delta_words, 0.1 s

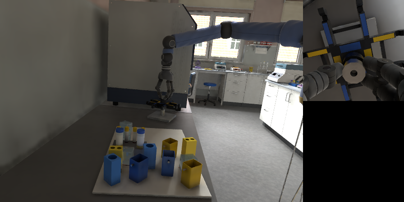R 105 307 1437, -1 100 0, 75 0 -66, 27, tips 0 -26 178, 15 24 179, -15 22 178. Base. Camera 463, 2 24 97, 100 -7 0

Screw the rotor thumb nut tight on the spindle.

R right 1 down 1 tipaway 0 close 16t500514493i500493495m500494496 B500500500
